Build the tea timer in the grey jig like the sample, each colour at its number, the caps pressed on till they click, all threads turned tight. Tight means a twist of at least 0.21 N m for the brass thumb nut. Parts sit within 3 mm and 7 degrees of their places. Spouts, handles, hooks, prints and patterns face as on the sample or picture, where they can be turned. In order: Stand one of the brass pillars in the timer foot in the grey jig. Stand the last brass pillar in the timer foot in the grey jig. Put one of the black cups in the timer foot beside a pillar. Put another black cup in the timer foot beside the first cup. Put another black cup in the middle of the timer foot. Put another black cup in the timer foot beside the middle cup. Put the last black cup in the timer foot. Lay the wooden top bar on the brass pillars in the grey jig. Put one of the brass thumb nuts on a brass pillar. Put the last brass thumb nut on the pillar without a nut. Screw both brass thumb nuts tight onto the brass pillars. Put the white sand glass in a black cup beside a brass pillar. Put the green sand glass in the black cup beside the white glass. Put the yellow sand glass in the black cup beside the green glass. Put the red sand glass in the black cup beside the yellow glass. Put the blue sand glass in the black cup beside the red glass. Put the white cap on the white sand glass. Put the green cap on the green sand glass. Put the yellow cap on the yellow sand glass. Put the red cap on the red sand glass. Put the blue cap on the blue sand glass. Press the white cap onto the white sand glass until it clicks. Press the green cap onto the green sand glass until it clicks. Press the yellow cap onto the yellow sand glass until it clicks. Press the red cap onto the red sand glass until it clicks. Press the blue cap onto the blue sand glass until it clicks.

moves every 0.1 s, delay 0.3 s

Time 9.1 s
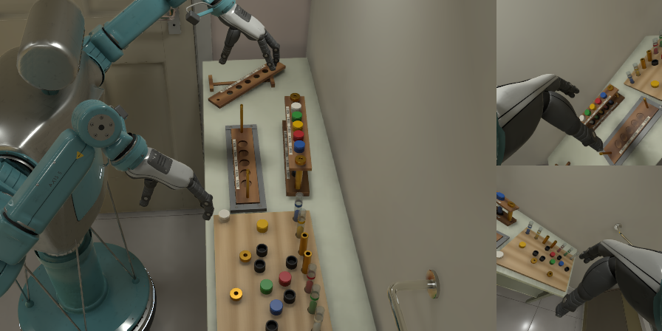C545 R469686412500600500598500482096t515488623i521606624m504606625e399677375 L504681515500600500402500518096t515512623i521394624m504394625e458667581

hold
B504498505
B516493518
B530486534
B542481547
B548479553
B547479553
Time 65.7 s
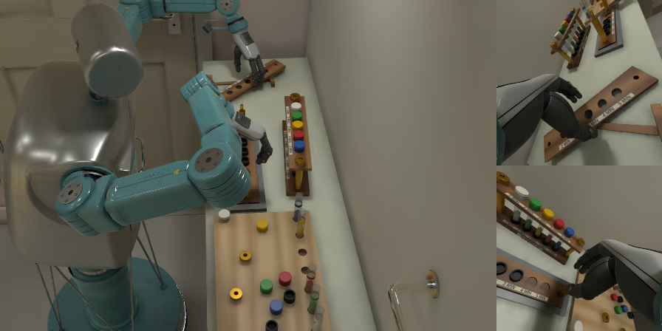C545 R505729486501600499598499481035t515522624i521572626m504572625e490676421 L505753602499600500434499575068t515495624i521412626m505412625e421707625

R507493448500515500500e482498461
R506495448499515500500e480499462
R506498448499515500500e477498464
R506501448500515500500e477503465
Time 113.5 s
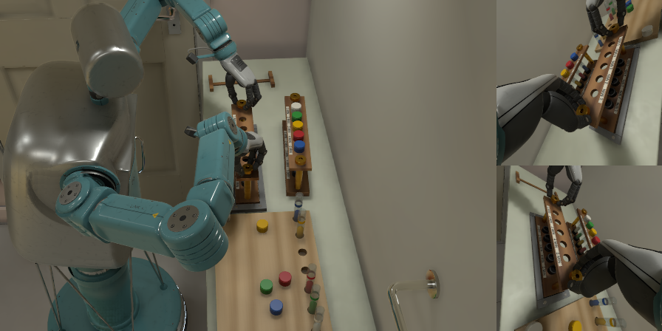C545 R503733481500600500574500567021t516530624i521565625m504565625e480679391 L500733542500600501422499562021t516471624i521435625m504436625e440688617

R501500499500557500500e501477558 L501500500500557500500m500503499
R501501499500558500500m500497499e497481558 L502500500500558500500i499507498m500504499
R500500499499558500500 L502500500500558500500t498492498i499506498
R500500499499554500500 L502500500500555501500t498493498m500503499
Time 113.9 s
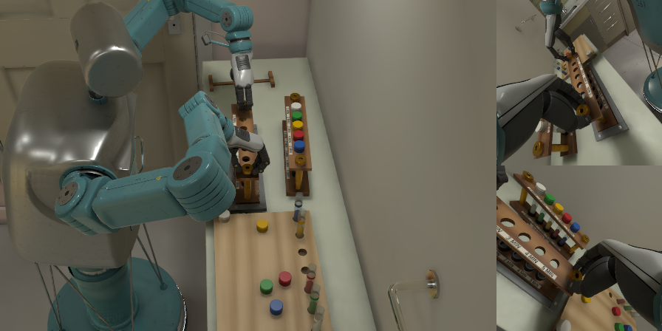C545 R503733481500600500600500498021t516529624i521565625m504565625e483668410 L500733543500600501485499599021t515471624i522435625m504435625e448694615

R500501499499548500500t500508498i499494498m500499499e498499534 L502500500500549501500t498494498i500505498e532496469
R500500499500531500500t500505499i500496499m500499500e492492524 L501500499500532500500t499496499i500503499m500502499
R500500500500498500500t500501500i500499500m500500501 L500500499500499500500t500499500i500501500m500501500
R499501500501469500500t500499500i500501500m500501500 L500500500500469500500t500501500i499500500m500499500e481499519
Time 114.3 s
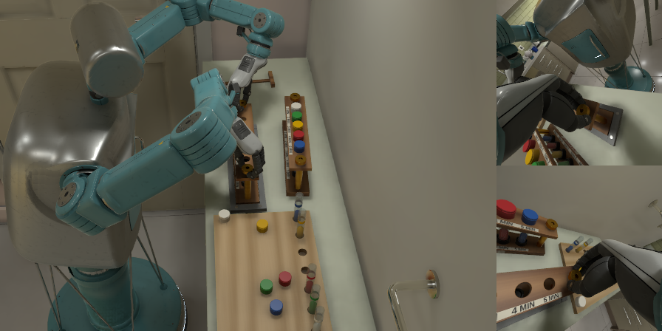C545 R503733481499600500566500425021t517529624i521565625m504564625e483663431 L500734543501600500562499578021t515471624i521435625m504435625e465696604

R499500500501452500500t500499500i500502500m500502500e497494466 L500500500500452500500t500502500i500499500
R499500500501445500500t499498500i500502500m500503500 L500500499500446500500t500502500i500498500m500498500
R500500501501443500500t500498500i500502500m500503500 L500500500500443500500t501503500i500498500m500497500
R500500500501444500500t500498500i500502500e499512445 L500500500499443500500i500498500e459497525
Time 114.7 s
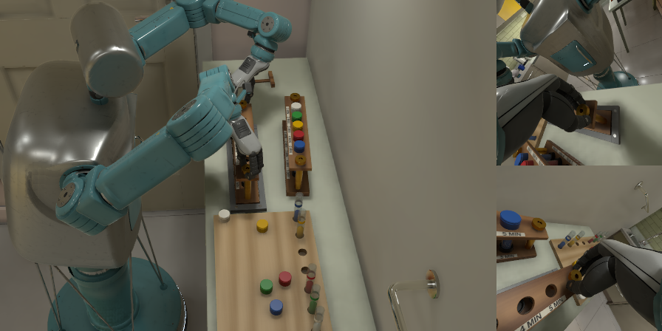C545 R503734481499600500561500421022t517528624i522566625m504564625e481661434 L500734543500600500567500574023t515471624i522434625m504434625e466694603

R499500500500446500500t500498500i500501500m500502500 L500500499499446500500
R499500500500448500500t499499500i500501500 L500499499499448500500t500501500
R500500499500450500500t499499500e495525452 L500500499499450500500
R500500498500452500500m500501500 L500500499499452500500t500501500
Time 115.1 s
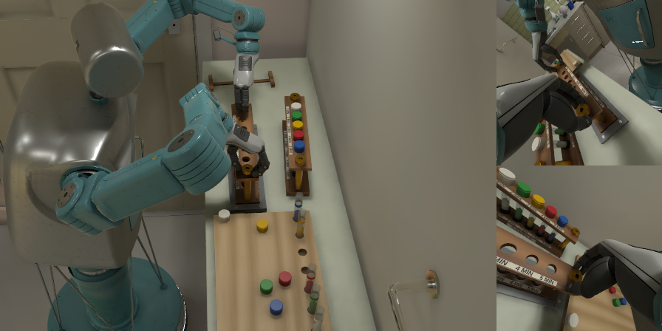C545 R503734481500600500599500490027t517526624i522569625m504568625e480663413 L500734543500600501493499600029t515474624i522431625m504431625e450694614

R500500499500453501500t499499500 L500499500499453500500
R501500500501454501500 L501500500500453500500e507483493
R501500500501454500500e507534487 L501500500500453500500
R501500500500453499500e515544496 L501499499500453499500
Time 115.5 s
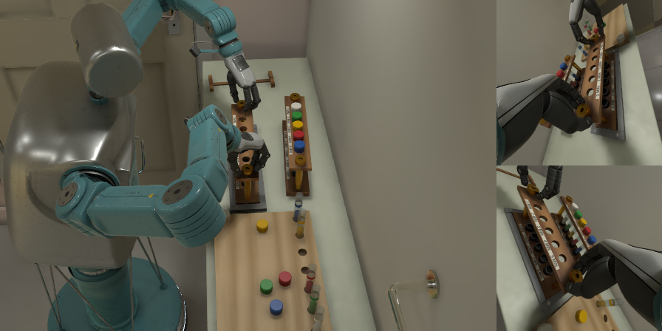C545 R502733481500600499580500559030t516525624i522569625m504569625e478672394 L500734543500600501428500570030t515475624i522431625m504430625e441691618

R500500499500452500500e520549506 L501499499499452499500
R500501499500449500500 L501500500499449500500
R501501499500445500500t500502500i500499500m500499500 L501500500500446500500t500499500i499501500m500502500
R501501500500443500500t500505500i500495500m500495500 L501501500500444500500t500496500i499505500m500505500e535474452
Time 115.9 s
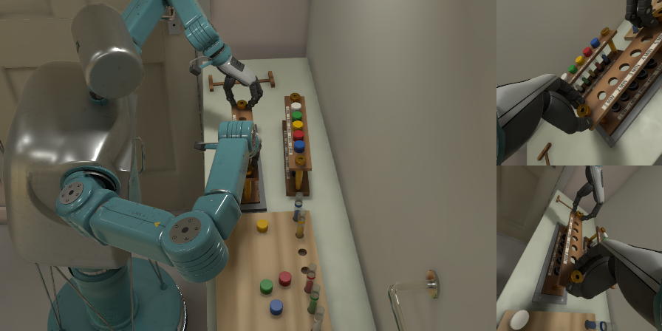C545 R503733481500600500526500597031t516524624i522569625m504570625e481687387 L500734543500600501400500509030t515476624i522431625m504430625e447683613

R500500500501443500500 L501501500500443500500e529476451
R500500500501448500500t500502500i499499500m500499500 L500500500500448500500t499500500i500501500m500501500e519477455
R500500501500456499500t500509498i499496499m500499499 L500500500500456500500t501492498i500503499m500501499e510478462
R500500501499485499500t500515496i499492498m500497499 L500500500500484500500t502485496i500508497m500503498e499484482
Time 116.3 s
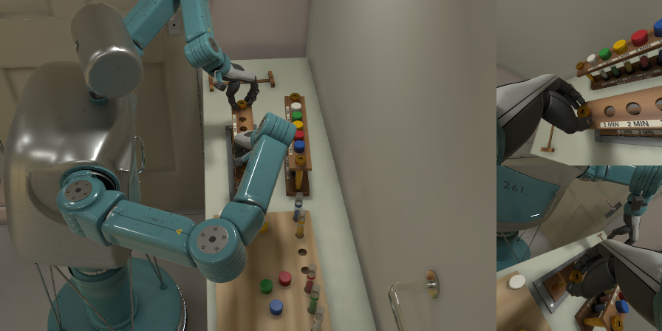C545 R503734480499600499451500587028t516526624i522568625m504568625e490700398 L501734543500600500422500438028t515475624i521432625m504432625e461671596

R500500501499518499500t500515496m500496499 L500500500500518500500t502481495i500511497m500505498
R499500500499541499500t500515496i500492498m500496499 L499500500500542500500t502482495i500510497
R499500501499552499500t501510497i500494498m500497499e483491456 L500500500499552500500t501481494i499512496m500507498
R500500501499556499500t501508498i500495499 L500500500500556500500
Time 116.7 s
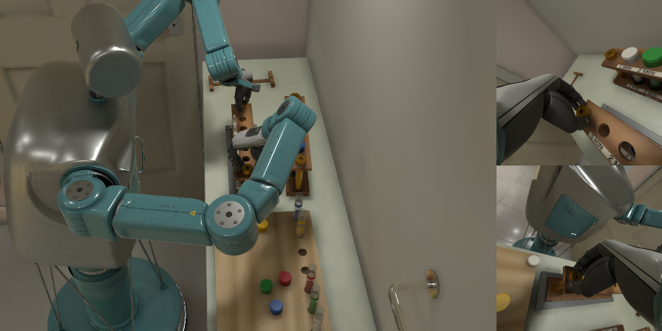C545 R503734480499600500413499549021t516529624i521565625m504566625e495701411 L501734543500600500467500406022t515472624i521435625m504435625e465663581

R500500501500557500500 L499499501500558500500t501483495i499511497m501506498
R500500500501554500500t502509498e479478471 L499500501500555500500t500485496i500510498m501505499
R500500500501550500500 L500500501500551499500t500486496i500509498m501504499
R500501500500548500500e487470492 L500500501500549500500t499487497i500508498
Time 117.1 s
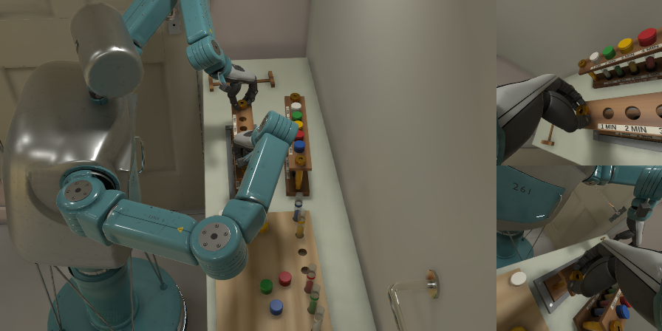C545 R503734480500600499463501593021t515529624i521564625m504565625e488698395 L500734542500600500415500448020t516471624i521436625m503436625e457668597

R500501500500548500500t501507498i499495498 L500500501499548500500t499490498i500507498m500503499
R500501500499548500500t501506498i499496498 L500500501499548500500t499491498i500505498
R501501499499548500500t501505499i499496499m501497499 L500500501499548500500t498493498m500502499
R501501499499548500500t501506499i500495499e506473532 L501500501499548500500t498494498i499504499
